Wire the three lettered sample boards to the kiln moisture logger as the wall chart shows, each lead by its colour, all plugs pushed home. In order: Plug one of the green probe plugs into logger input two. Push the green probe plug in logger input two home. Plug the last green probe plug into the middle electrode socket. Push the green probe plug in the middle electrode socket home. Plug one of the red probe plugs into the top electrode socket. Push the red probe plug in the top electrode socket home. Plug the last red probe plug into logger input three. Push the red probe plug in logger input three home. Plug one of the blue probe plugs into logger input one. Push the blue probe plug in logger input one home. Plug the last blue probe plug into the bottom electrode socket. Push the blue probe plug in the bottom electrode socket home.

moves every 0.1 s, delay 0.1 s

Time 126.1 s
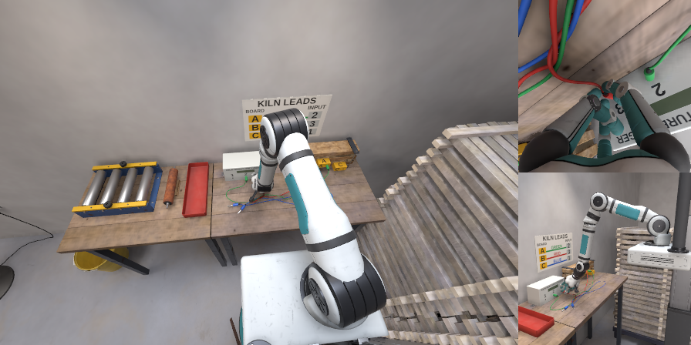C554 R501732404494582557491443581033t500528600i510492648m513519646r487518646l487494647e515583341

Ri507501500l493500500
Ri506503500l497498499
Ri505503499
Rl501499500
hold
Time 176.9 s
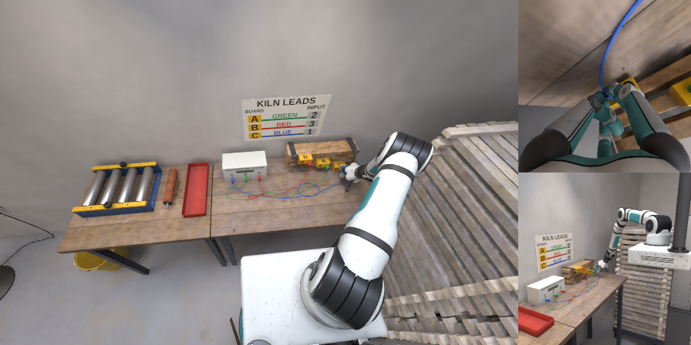C554 R621732420494582557491443581032t500528600i510501647m513518647r487518647l490501647e591597335

Ri505493501m502503500r497504500l495493501
Ri507498501l493498501
Ri508504500l492503500
Ri508502500l492503500
Ri504500499l496500499
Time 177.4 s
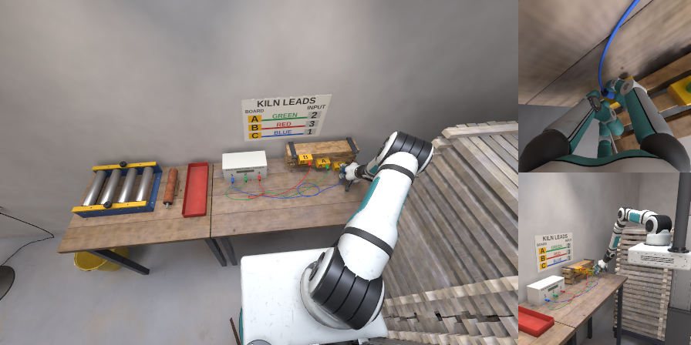C554 R621732420494582557491442581037t500528600i516497648m515521647r485521647l483497648e591597336

Ri501497499l500498499
hold
Rl502499499
Rl501499499
Ri500499500
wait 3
R499499497
R499499496
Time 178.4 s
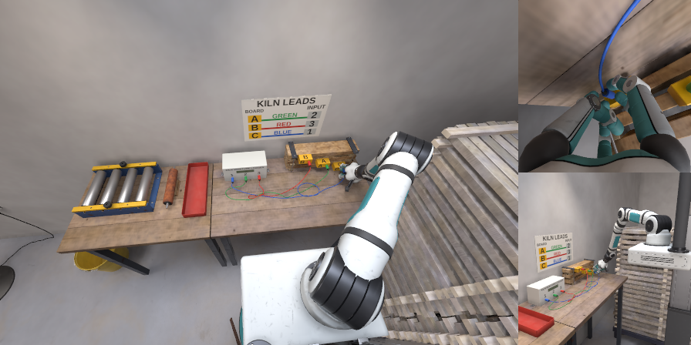C554 R621732420494582557491443581038t500528600i518494647m515521647r484522647l483495646e591597335

R500499496
hold
hold
hold
Ri493502500l507502500
hold
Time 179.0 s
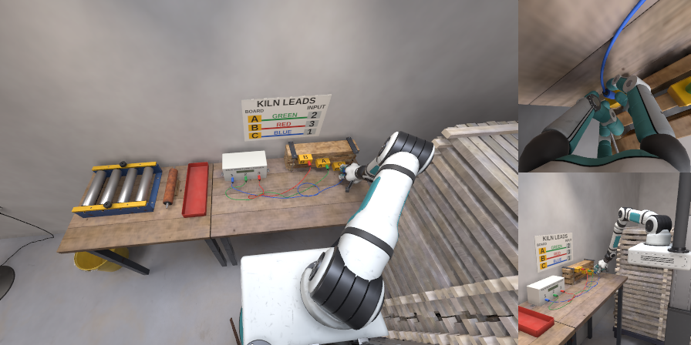C554 R621732419494582557491442581038t500528600i517494647m515521647r484522647l483495646e592597335

hold
Ri494502499l506502499
Rl504501500
Rl504501500
Rl506502499
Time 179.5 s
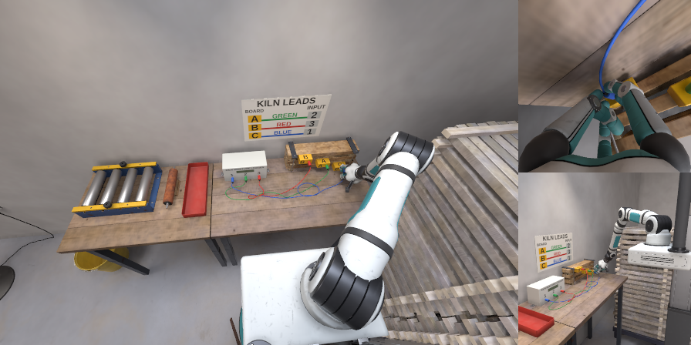C554 R621732419494582557491443581038t500528600i511496648m515521647r484522647l490497647e592597335

Rl507502498
Rl509502497
Rl509502495
Rl508502495
Rl503501497
Rl501501498
R498498502l499500499
